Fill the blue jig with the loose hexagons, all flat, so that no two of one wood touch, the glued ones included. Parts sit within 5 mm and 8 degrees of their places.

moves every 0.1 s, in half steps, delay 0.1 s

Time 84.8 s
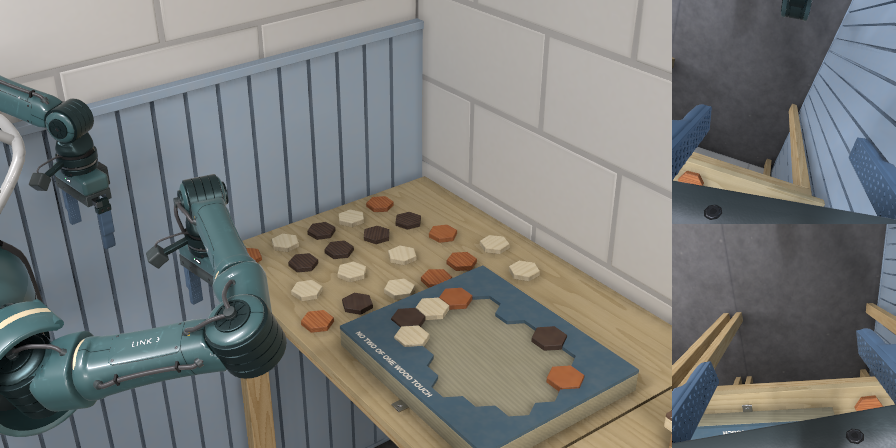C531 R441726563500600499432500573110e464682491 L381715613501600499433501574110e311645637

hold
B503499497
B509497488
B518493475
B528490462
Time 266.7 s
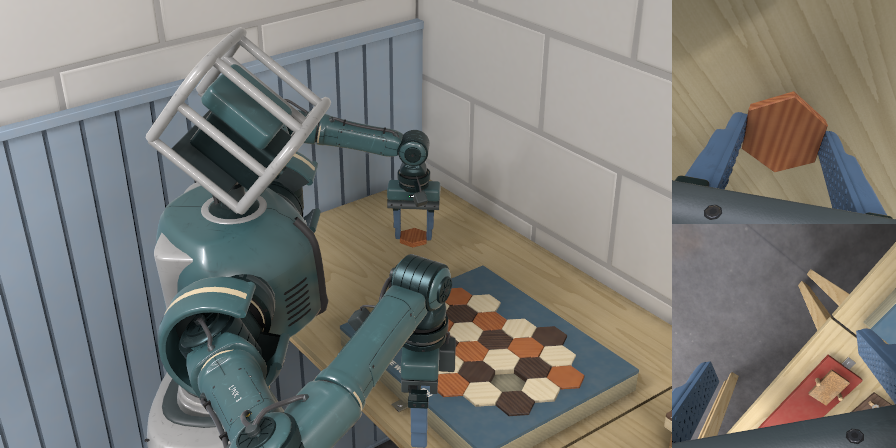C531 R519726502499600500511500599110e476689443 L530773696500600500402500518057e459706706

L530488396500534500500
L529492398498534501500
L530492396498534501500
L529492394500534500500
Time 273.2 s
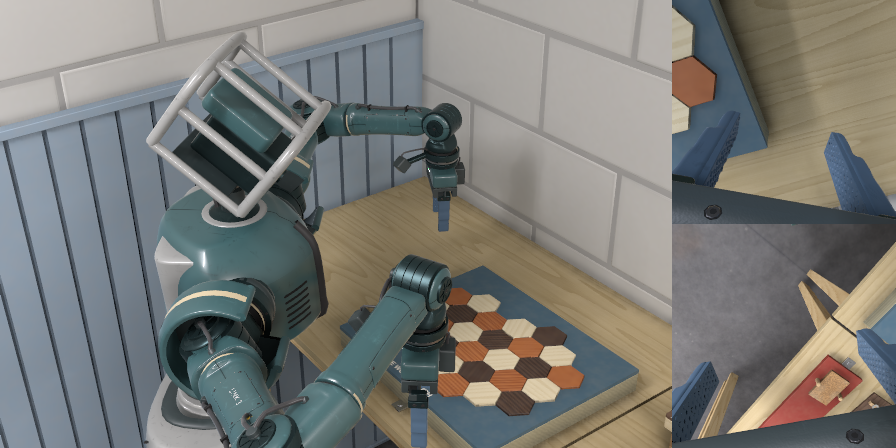C531 R519726502499600500511500599110e476690444 L541748675500600500494500600068e474706706

hold
hold
L500500500
hold
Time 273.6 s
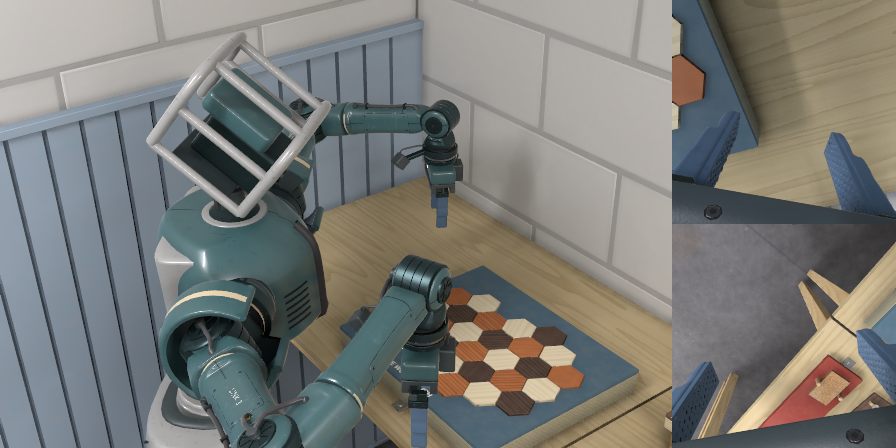C531 R519726502499600500511500599110e476690444 L540748676500600500494500600068e473706706

hold
hold
hold
hold
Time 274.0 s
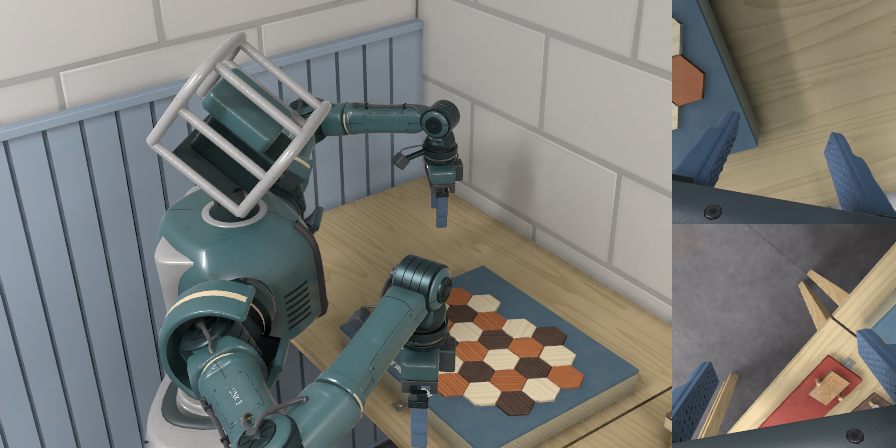C531 R519726502499600500511500599110e476690444 L540748676500600500494500600068e473706706

hold
hold
hold
hold
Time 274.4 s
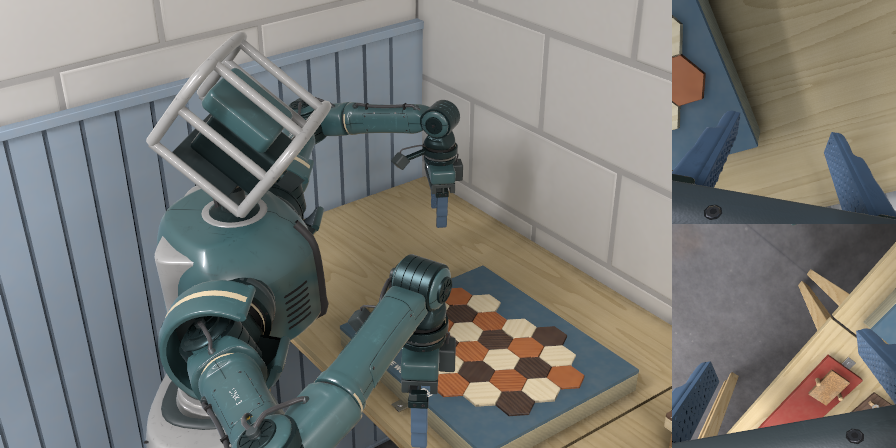C531 R519726502499600500511500599110e476690444 L540748676500600500494500600068e473706706

done
